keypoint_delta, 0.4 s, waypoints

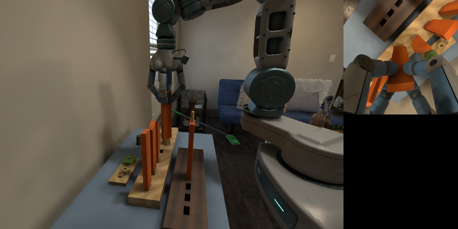R -18 144 565, 0 100 0, -99 0 16, 18, tips 0 -19 156, 19 0 157, 0 18 157, -18 0 156. Base. Camera 405, 1 34 94, 100 -1 0

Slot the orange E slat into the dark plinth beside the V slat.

R518499481480501493517501508t500521488i465500476m500465476r533500477 B500500500
